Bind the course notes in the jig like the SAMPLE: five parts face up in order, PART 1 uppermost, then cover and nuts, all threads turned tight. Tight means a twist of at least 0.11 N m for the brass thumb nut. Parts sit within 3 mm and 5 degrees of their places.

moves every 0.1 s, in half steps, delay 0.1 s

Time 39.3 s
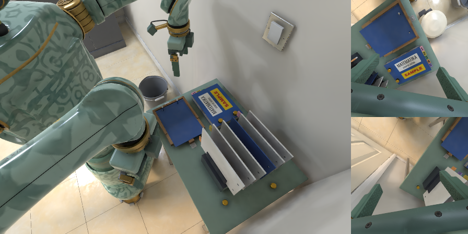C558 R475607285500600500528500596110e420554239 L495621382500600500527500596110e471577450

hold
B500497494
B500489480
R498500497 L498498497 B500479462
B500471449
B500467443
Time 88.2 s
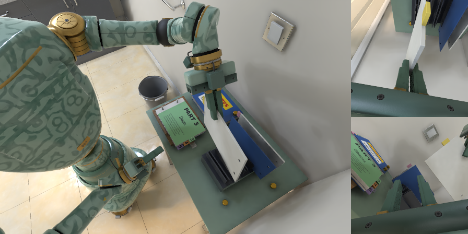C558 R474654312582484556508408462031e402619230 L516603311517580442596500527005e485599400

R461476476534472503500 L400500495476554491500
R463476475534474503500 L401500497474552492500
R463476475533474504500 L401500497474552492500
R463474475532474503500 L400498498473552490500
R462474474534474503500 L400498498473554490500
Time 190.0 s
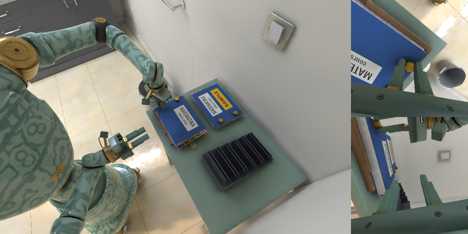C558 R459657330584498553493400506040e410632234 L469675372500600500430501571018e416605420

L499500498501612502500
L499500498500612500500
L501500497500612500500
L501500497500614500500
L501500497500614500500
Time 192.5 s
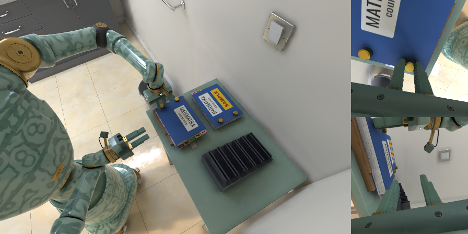C558 R459658330584498553493400506040e410632234 L469675372500600500414500449018e414610419

hold
L497498499500498500510
L497498499500498500509
hold
L500500500
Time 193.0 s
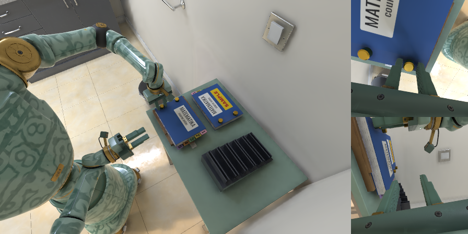C558 R459657330584498553493400506040e410632234 L469675372500600500414500449027e414610419

L500500500500474500500
L499500498500430500500
L499498498500398500500
L499498498500388500500
L500500500499388498500
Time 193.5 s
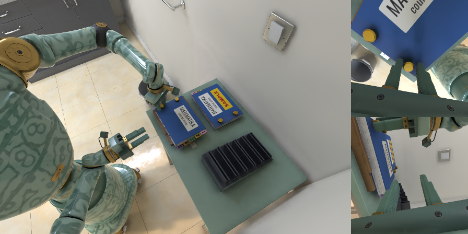C558 R459657330584498553493400506040e410632234 L469675372500600500454500411027e415610419

L500500500499388498500
L500498500500388500500
L500498500500388500500
L500500500500388500500
L500498500500388500500
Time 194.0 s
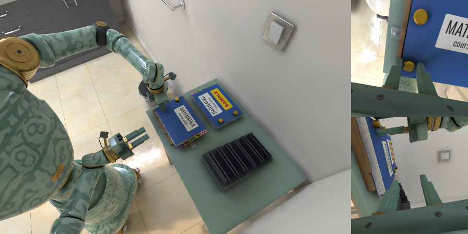C558 R459658330584498553493400506040e410632234 L469675372500600500555500416027e415609419

L500498500500388500500
L500500500500388500500
L500500500500388500500
L500498500500386500500
L498498501500386500500
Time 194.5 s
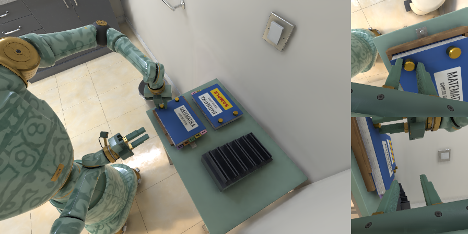C558 R459657330584498553493400506040e410632234 L469675372500600500600500506027e416608419

L498500501500388500500
L500500500499388498500
L500498500500388500500
L498498501500388500500
L498500501500388500500
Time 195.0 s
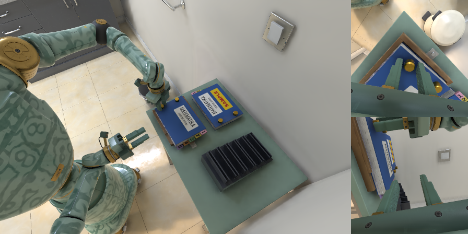C558 R459657330584498553493400506040e410632234 L469675372500600500543500590027e416606419

L497500499500388500500
L499498498500388500500
L500498500499388498500
L498498501499388498500
L498498501500386500500
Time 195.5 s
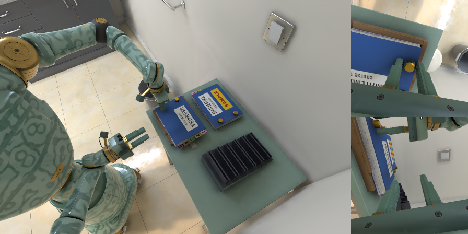C558 R459657330584498553493400506040e410632234 L469675372500600500443500582027e416605420

L499500498500386500500
L499500498500414500500
L500498500500458500500
L498498501500488500473
hold
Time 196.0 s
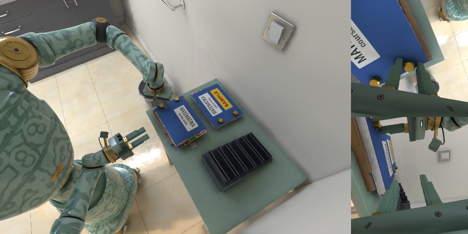C558 R459657330584498553493400506040e410632234 L469675372500600500403500524027e416605420

hold
hold
L499500498500526500500
L499500498500572500500
L499500498500602500500
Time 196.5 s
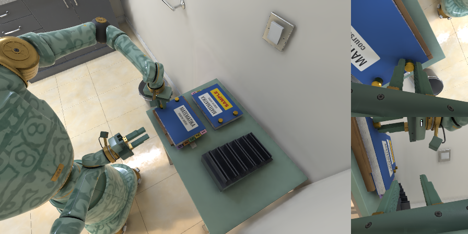C558 R459657330584498553493400506040e410632234 L469675372500600500408500538018e416605420

L500500500500610500500
L500500500500612500500
L500500500500614500500
L500500500500612500500
L500500500500612500500
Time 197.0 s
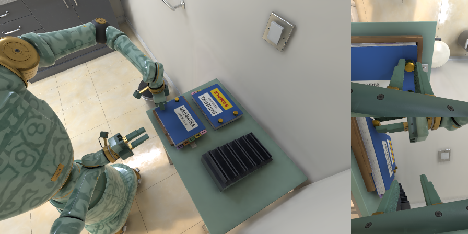C558 R459657330584498553493400506040e410632234 L469675372500600500486500599018e416606420

L501500497501612502500
L501500497501612502500
L501500497500612500500
L501500497500614500500
L501500497500614500500
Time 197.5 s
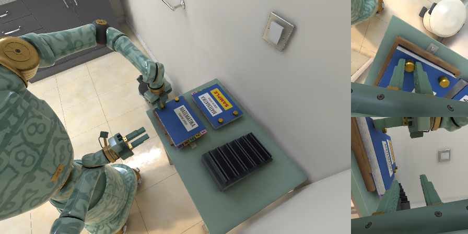C558 R459657330584498553493400506040e410632234 L469675372499600500579500561018e416607419

L501500497500612500500
L501500497500612500500
L500500496500612500500
L500500496500612500500
L498500497498614501500
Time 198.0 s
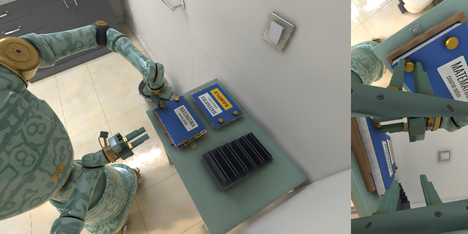C558 R459657330584498553493400506040e410632234 L469675372500600501592500461018e415608419

L498500497498614501500
L498500497500612500500
L498500497500612500500
L498500497501612502500
L496500498501612502500
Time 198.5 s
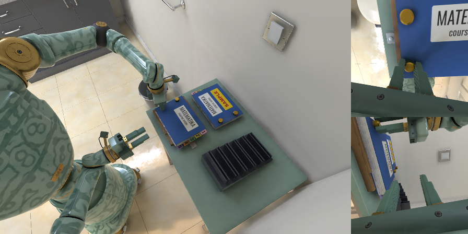C558 R459657330584498553493400506040e410632234 L469675372500600500511500401018e415609419

L496500498500612500500
L496500498500614500500
L497500499501614502500
L497500499501588502500
L497500499500542500500
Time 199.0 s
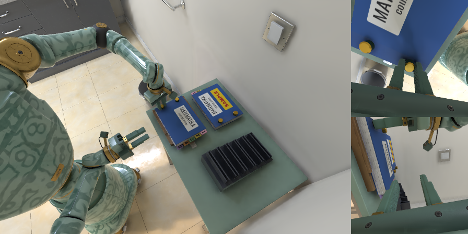C558 R459658330584498553493400506040e410632234 L469675372501600500420501440018e414610419

hold
hold
L497500499501500502510
L497500499501498502509
L497498499500498500500
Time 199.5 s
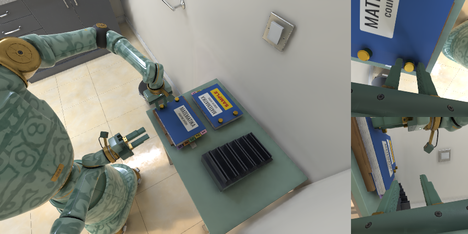C558 R459658330584498553493400506040e410632234 L469676372500600500414500449028e414610419

hold
L500498500500492500500
L500500500500454500500
L500500500499412498500
L500498500499390498500
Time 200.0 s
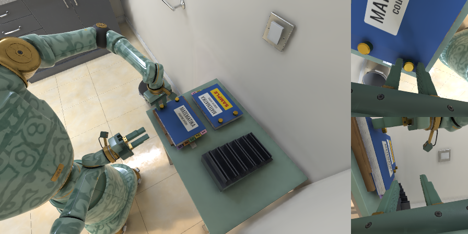C558 R459657330584498553493400506040e410632234 L469676372500600500429500430027e414610419

L499498498500388500500
L499500498500388500500
L502500499500388500500
L500498500500386500500
L500498500499386498500
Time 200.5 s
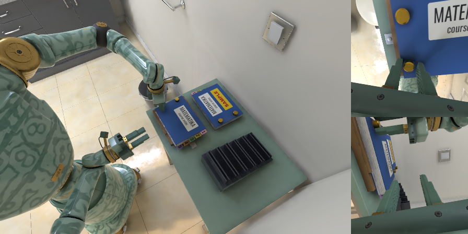C558 R459657330584498553493400506040e410632234 L469676372500600500526500403027e415609419

L500498500499388498500
L500498500500388500500
L500500500500388500500
L498500501500388500500
L498498501500388500500
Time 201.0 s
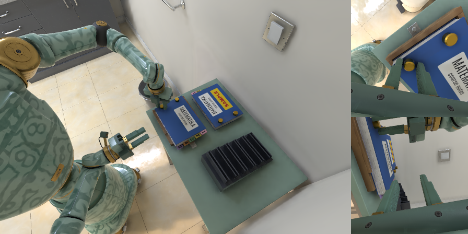C558 R459658330584498553493400506040e410632234 L469676372500600500597500475027e415608419

L500498500500388500500
L500500500500386500500
L500500500500386500500
L498498501500388500500
L498498501500388500500
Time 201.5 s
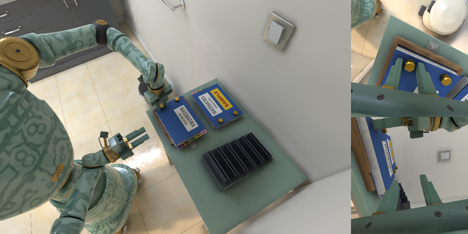C558 R459657330584498553493400506040e410632234 L469675372500600500569500572027e416607419

L500500500499388498500
L500500500499388498500
L497498499500388500500
L497498499500388500500
L498500501500388500500
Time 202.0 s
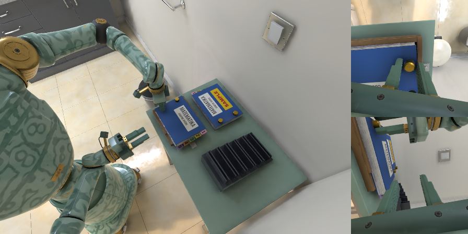C558 R459657330584498553493400506040e410632234 L469675372500600500471500596027e416606419

L500500500499388498500
L500498500499386498500
L497498499500394500500
L497498499500434500500
L499500498500478500473
